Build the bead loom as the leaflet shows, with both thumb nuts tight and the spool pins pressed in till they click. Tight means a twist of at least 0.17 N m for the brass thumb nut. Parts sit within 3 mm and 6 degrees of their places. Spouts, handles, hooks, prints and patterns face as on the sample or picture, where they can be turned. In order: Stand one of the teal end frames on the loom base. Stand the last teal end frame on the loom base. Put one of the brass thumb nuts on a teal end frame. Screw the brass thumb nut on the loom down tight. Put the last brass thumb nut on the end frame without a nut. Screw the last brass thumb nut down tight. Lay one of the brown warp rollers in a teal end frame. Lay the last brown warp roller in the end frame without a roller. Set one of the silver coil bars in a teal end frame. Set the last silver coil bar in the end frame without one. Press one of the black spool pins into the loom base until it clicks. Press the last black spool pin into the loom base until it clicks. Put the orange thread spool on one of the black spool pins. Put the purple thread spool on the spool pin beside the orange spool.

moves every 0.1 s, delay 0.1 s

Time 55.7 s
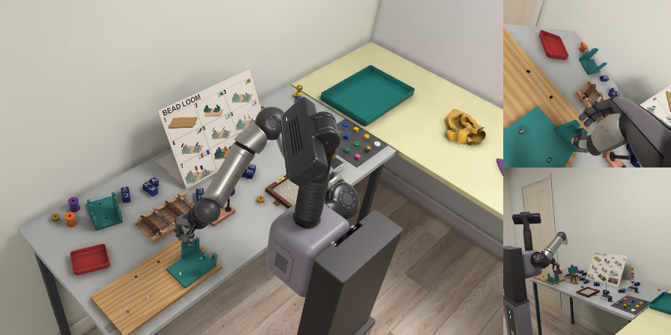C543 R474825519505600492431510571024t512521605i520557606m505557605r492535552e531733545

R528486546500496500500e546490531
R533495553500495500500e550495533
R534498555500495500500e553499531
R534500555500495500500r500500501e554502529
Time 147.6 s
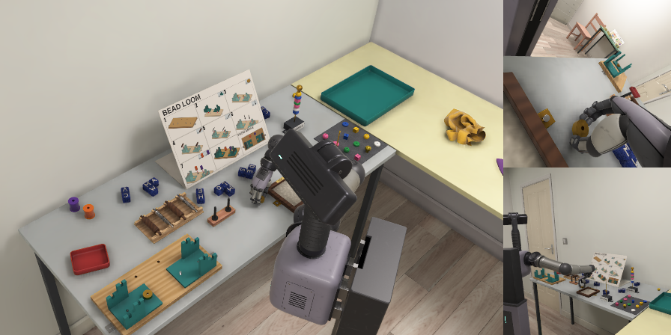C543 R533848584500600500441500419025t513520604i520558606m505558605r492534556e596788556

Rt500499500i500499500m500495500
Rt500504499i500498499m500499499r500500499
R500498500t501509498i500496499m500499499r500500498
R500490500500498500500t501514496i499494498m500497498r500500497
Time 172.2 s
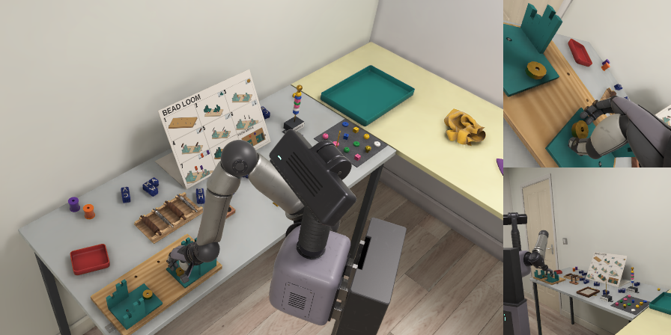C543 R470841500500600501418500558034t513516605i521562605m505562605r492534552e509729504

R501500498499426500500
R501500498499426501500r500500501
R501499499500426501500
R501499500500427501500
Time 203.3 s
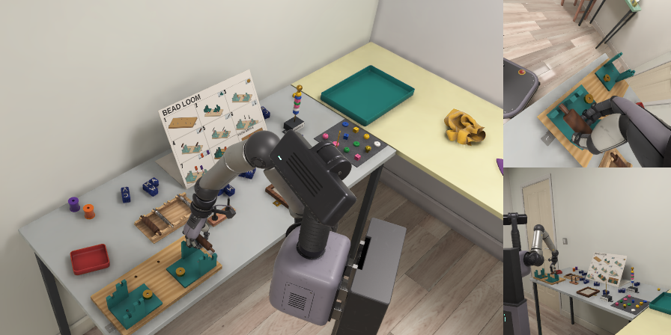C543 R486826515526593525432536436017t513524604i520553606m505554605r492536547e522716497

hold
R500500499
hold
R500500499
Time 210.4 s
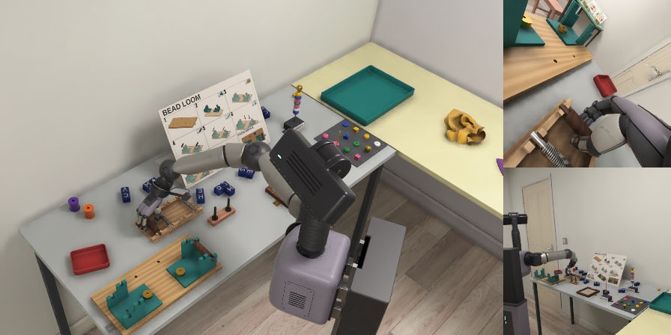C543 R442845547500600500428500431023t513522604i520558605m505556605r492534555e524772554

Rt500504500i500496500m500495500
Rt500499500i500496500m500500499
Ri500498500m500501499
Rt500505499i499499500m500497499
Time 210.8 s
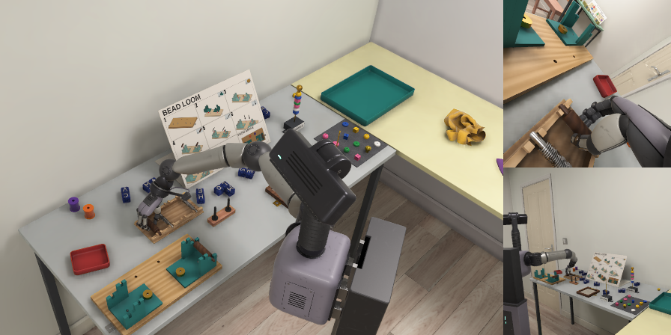C543 R442845547500600500428500431020t513522605i520554605m505554605r492534555e524772555

Rt501511497i499498499m500494498r500500498
R500491499t501514497i499497499m500493499e506505504
R500479499t501512497i499496499m500494498r500500497e506498504
R500460499502500498500e508487504
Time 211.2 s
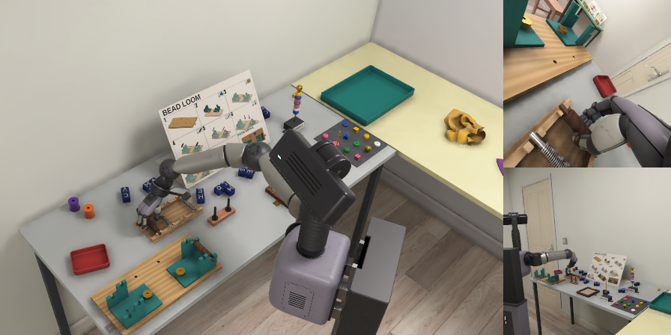C543 R442844547500600500428500431018t513524604i520554605m505554605r492534554e525773555

R500443498504500496500m500493497r500500498e503472501
R499434491505500494500i500495498r500500498
R497433482506500493500
R495445465507500492500r500500498
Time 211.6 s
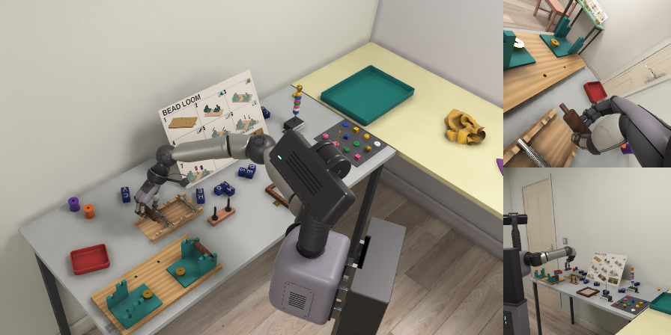C543 R442826546504600504428506431017t513524604i520554605m506553605r492534551e527766555

R492462449507500492500
R490479435507500492500t500511497r500501498
R489490428506500493500
R489496426506500493500e472481470
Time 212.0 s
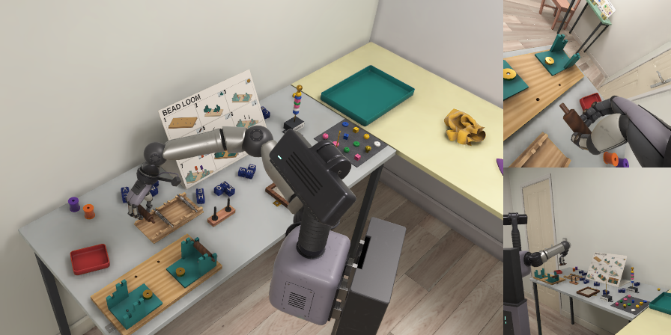C543 R440814530513598512429517432017t513524604i520554605m506553605r492534549e523754550

R489499425506500494500i499496499r500501498
R489499425506500494500
R488500425505500494500
R488500425505500494500
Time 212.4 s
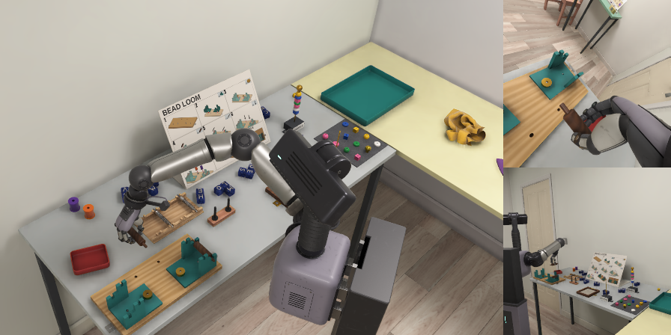C543 R438814506520596519430527434017t513524604i520554605m506553605r492535547e513748539

R488500425505499494500
R489501425506499494500e469503444
R490503425506500494500e471509442
R490516432506500493500
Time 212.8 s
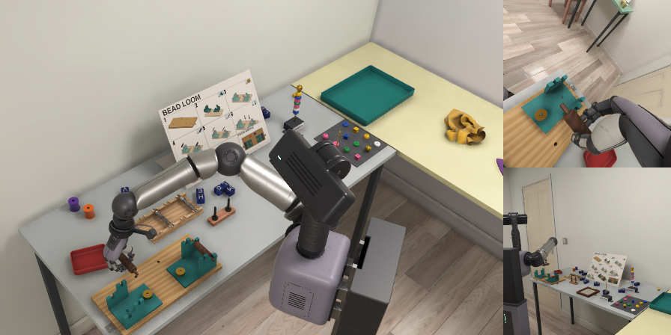C543 R435814482526593525433536435017t513524604i520554605m506553605r492535547e503746521

R492531442506500493500
R494539460506500494500
R497539477505500495500
R499528490
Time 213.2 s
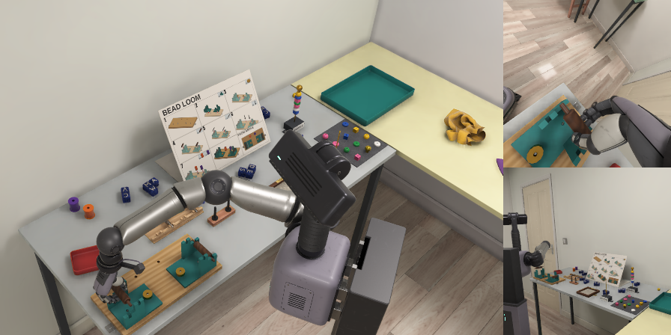C543 R433823465533589532436546438017t513524604i519554605m506553605r492535547e495754503

hold
hold
R501501500
hold
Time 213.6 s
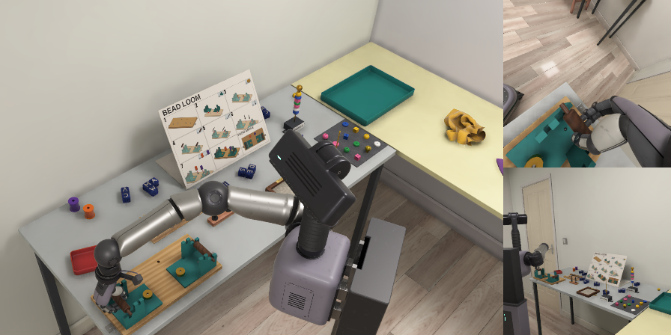C543 R433829463535588533437548439017t513524604i519554605m506553605r492535547e494759498

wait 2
R500500499500499500500
R500502499499497499500
R500504499499496499500i500496499m499492497r500501500
R500505499499496499500
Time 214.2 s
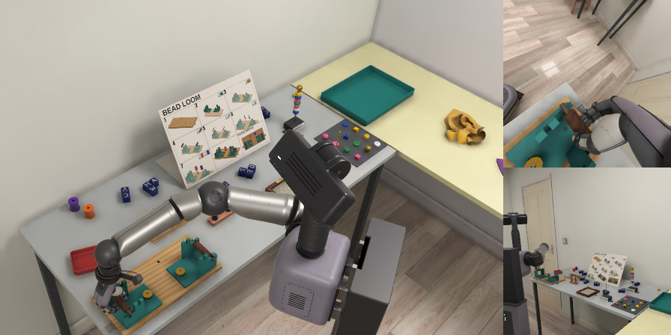C543 R432829463535588534438548438017t513524604i519554605m506553605r492535547e494760498

R500507499
R501509499
R501510499
R501511500
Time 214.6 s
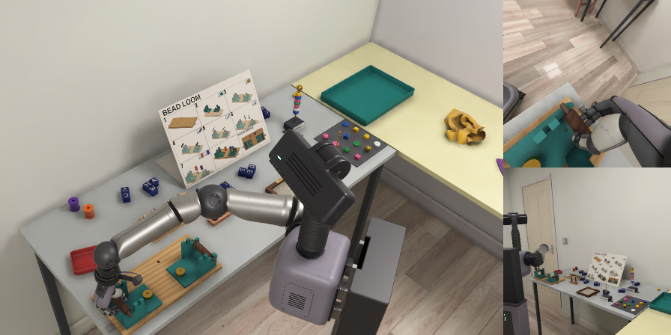C543 R432832463534587534440548436017t513524604i520554605m505553605r492536547e493762497

R501508500
hold
R500501499
hold
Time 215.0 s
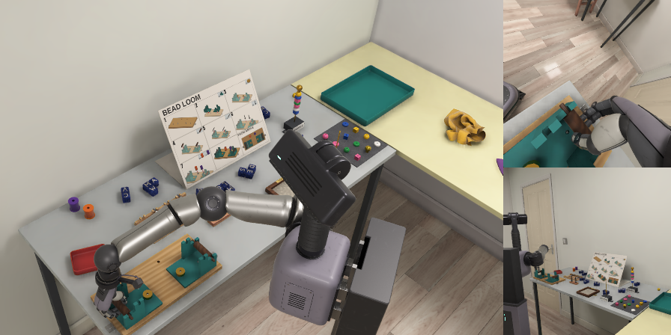C543 R432835463534587534440548436017t513524604i520554605m505553605r492536547e493764497

hold
hold
R501500500t499505499i500499500m500496499
Rt500501500i500501500m500500501
Rt500499500i500502500m500502500
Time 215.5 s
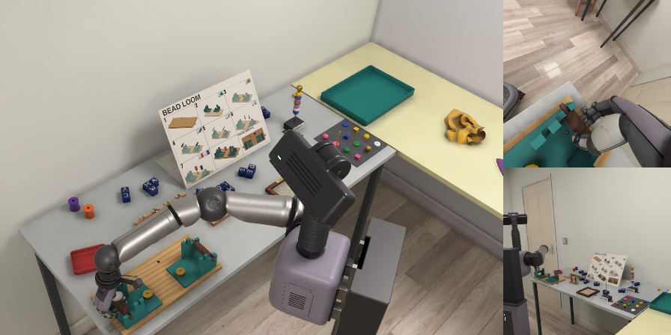C543 R432835463534587534440548436018t513523604i520554605m505553605r492536547e493764497

Rt500498500i500503500m500503500
Rt500497500i500503500m500503499
R500498499i500501500
R497490496t500499500m500503500r500499502
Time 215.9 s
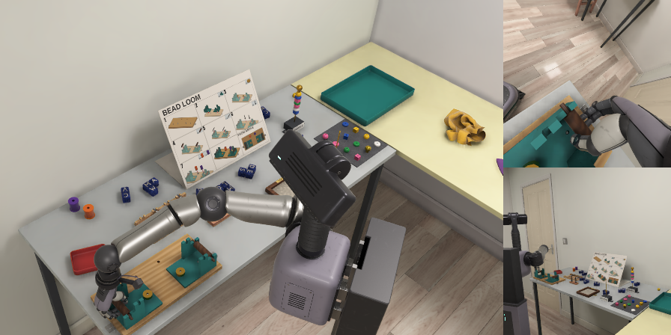C543 R432835463534587534440548436023t513521605i520557605m505556605r492536547e493764497

R495479494i500501500r500498505
R495462495498500502500r500498506
R499449502497500503500r500499505
R508451520496500505500r500500504e513461536
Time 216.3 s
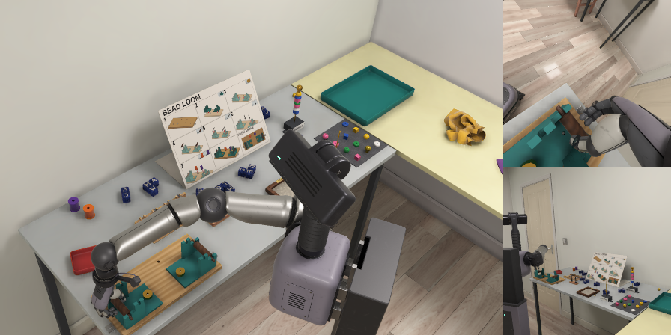C543 R431829462534588534440548436026t513520605i520558605m505559605r492534551e493762495

R517462538495501505500
R523477554495501506500
R526488561495501505500
R528495564495501505500
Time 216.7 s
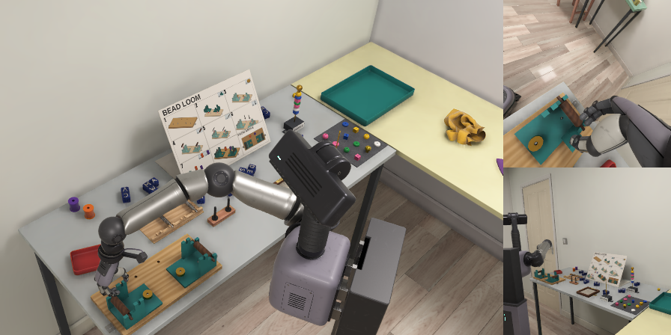C543 R434816472529591529437541434026t513520605i520559605m505559605r492534555e498750510

R528498565495501505500e537489561
R529499565495501505500e540495559
R528499566496500505500e542500554
R528499566496500504500e543504549
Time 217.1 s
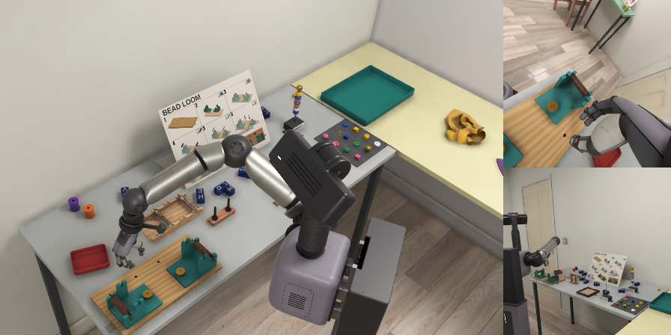C543 R441815490525594524435534433026t513520605i520559605m505559605r492534555e509745531

R528499565496501504500e545507545
R528499565496501504500e546510541
R527499565496501505500e546513537
R527500565496501505500
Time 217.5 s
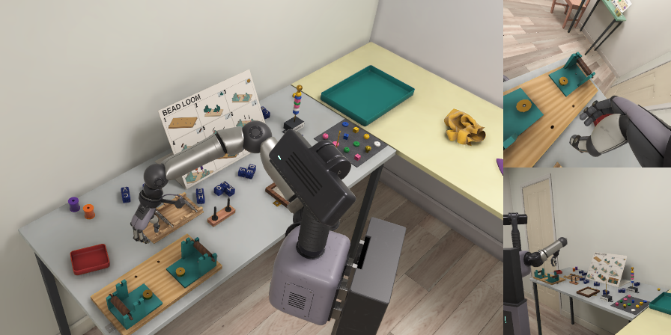C543 R449815515519596518432526431026t513520605i520559605m505559605r492534555e523746547

R527500565496501505500
R528500565496501505500
R528499565496500505500
R527499565496500505500
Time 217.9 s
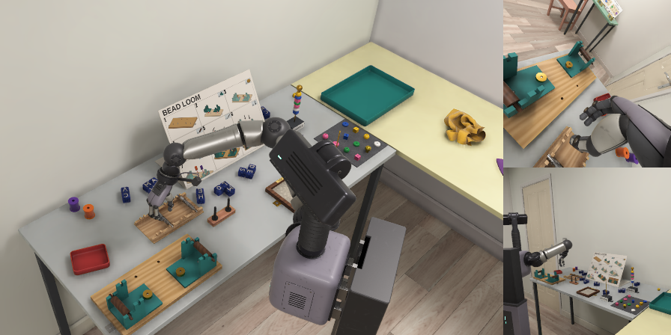C543 R456815534515598513431520431026t513520605i520559605m505559605r492534555e537751557

R527501565496501505500
R526509563496501505500
R525520559495501506500
R521536548495501506500
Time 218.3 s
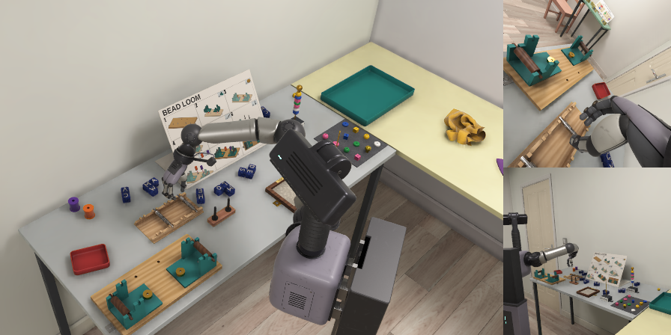C543 R465816559508599507429511430026t513520605i520559605m505559605r492534555e547757562

R515547536495501506500
R509548521497501505500e499527504
R505540510498501504500
R502525503
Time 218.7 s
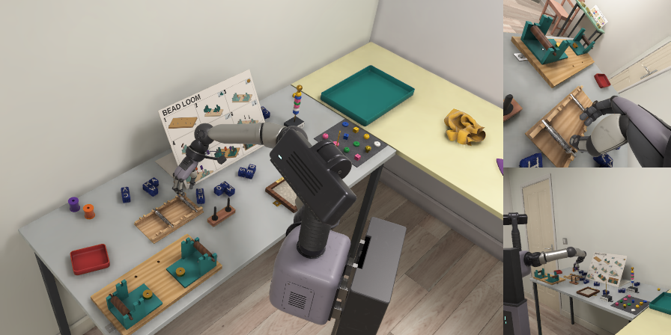C543 R470829572502600501428502431026t513520605i520559605m505559605r492534555e550765564

R501512500
hold
hold
hold
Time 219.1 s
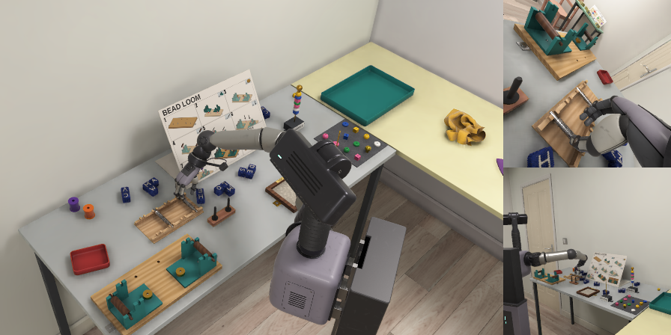C543 R470836573500600500428500431026t513520605i520559605m505559605r492534555e550769564

hold
hold
hold
R500499498
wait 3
R500509499t500503500i500497500m500497500
R500519499t500505499i500499500m500498499
R500525499t500503500i500498500m500497500
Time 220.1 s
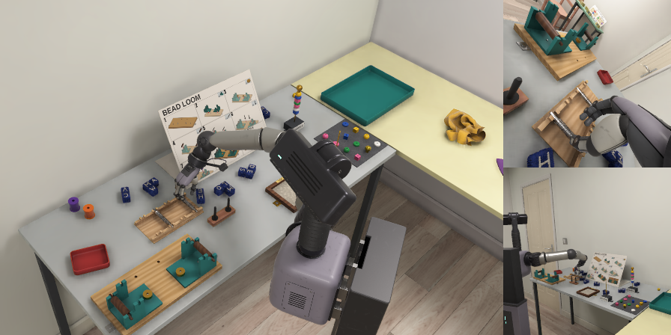C543 R470836573500600500428500431025t513520605i520558605m505558605r492534555e549769564

R500524500t500503499m500498499
R500516500500500500500t500506498i499498499m500497499r500500499
Rt500501500i499500500m500499500r500499500
Rt500503500i500498500m500498500r500500499
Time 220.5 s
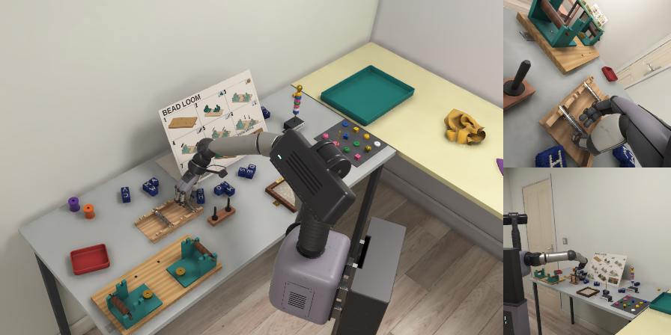C543 R470844573500600500428500431018t513525604i520556605m505555604r492534555e547772564

Rt500506499i500497500m500497499r500500498
Rt500497501i501500501m500501501r500500501
Rm500502501
Rt499494501
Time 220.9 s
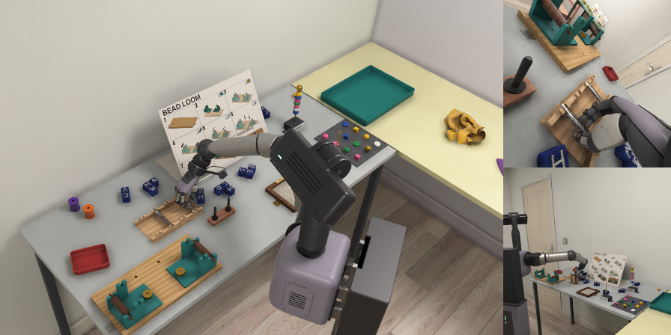C543 R470845573500600500428500431012t513529603i520554605m505553604r492534554e547772564

hold
Rt500505500i500494500m500495500
Rt500505500
Rt500505500i500493500m500495500
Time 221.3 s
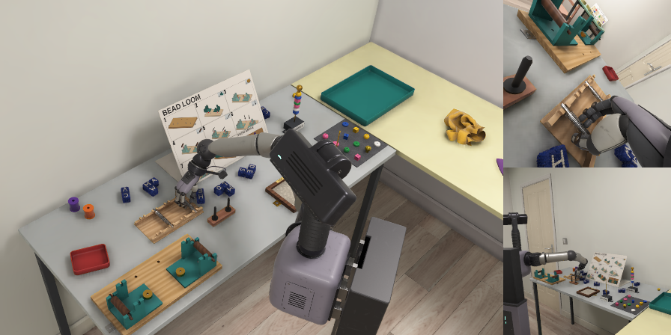C543 R470845573500600500428500431018t512524604i520555606m505554605r492534556e547772564

Rt500505500i500493500m500494500
Rt500502499i499497499m500499499
Rt501507498i499496498m500497498r500500499
R501500499t501511496i498495497m499496497r500500497
